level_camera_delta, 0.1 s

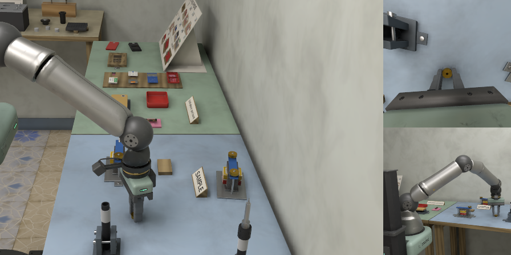R -94 731 938, 0 100 0, -40 0 91, 22. Base. Camera 746, 3 46 89, 100 -6 0

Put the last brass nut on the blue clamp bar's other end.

R500492500500500500478 B500500500
